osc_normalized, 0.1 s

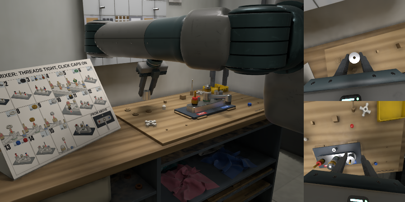R 617 -258 120, 0 0 -100, -22 -97 0, 55. L 770 58 87, 48 -3 -88, -7 -100 0, 40. Base. Camera -225 639 398, 81 -50 -29, -53 -85 0

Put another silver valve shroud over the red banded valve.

[0.120, -0.050, -0.040, 0.002, 0.004, -0.180, 0.14, -0.109, -0.085, 0.048, 0.001, -0.003, -0.059, 0.54, 0.000, 0.000, 0.000]
